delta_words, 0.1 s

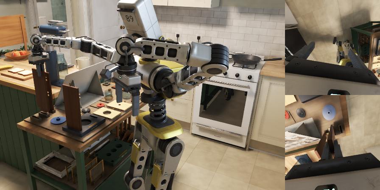R -606 497 1504, 0 100 0, -55 0 -84, 12. L -49 379 815, 0 100 0, -50 0 86, 110. Base. Camera 804, 0 38 92, 100 -1 0

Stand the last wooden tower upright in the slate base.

R right 25 up 23 near 23 cw 14 close 11 L right 0 B500500500
